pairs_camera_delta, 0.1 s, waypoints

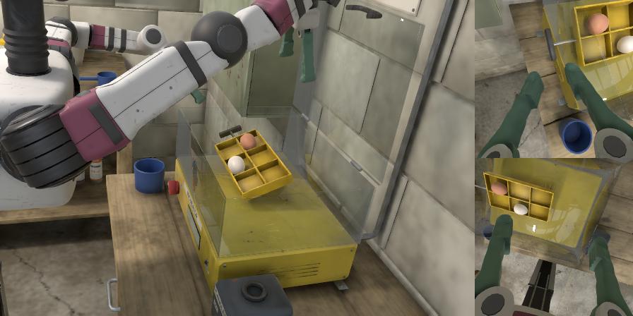R 120 -191 924, 4 77 63, 29 60 -75, 100. L -112 -177 1339, 62 74 26, 21 16 -97, 30. Camera 737, 12 -88 -46

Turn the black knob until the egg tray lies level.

R: position x=+2 y=-7 z=-5 rotation rx=+0.6 ry=+0.3 rz=-0.4 | L: position x=+1 y=+44 z=+40 rotation rx=-0.8 ry=+4.7 rz=-14.7 grip=+1
